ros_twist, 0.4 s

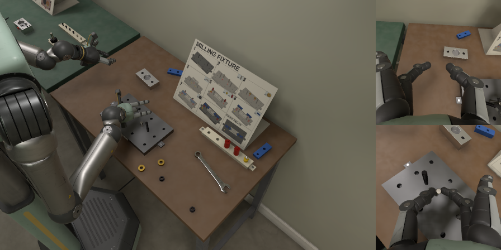R 408 56 63, 44 54 -72, 87 -46 18, 8, tips 0 -14 145, 23 89 140, 0 12 147, -23 89 140. L 449 288 174, 76 14 -64, 18 -98 -1, 30, tips 0 25 145, 23 -100 131, 0 -23 147, -23 -100 131. Base. Camera 138 -819 1158, 33 49 -81, 83 -55 0

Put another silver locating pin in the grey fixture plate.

right_twist: {linear: {x: 0.001, y: 0.000, z: -0.014}, angular: {x: 0.00, y: 0.00, z: 0.00}}
right_gripper: {position: 0.000}
right_thumb: {thumb_x: 0.000, thumb_y: 0.000, thumb_z: 0.000}
right_index: {index_x: 0.000, index_y: 0.000, index_z: 0.000}
right_middle: {middle_x: 0.000, middle_y: 0.000, middle_z: 0.000}
right_ring: {ring_x: 0.000, ring_y: 0.000, ring_z: 0.000}
left_twist: {linear: {x: 0.000, y: 0.000, z: 0.000}, angular: {x: 0.00, y: 0.00, z: 0.00}}
left_gripper: {position: 0.030}
left_thumb: {thumb_x: 0.000, thumb_y: 0.000, thumb_z: 0.000}
left_index: {index_x: 0.000, index_y: 0.000, index_z: 0.000}
left_middle: {middle_x: 0.000, middle_y: 0.000, middle_z: 0.000}
left_ring: {ring_x: 0.000, ring_y: 0.000, ring_z: 0.000}
cmd_vel: {linear: {x: 0.000, y: 0.000}, angular: {z: 0.000}}
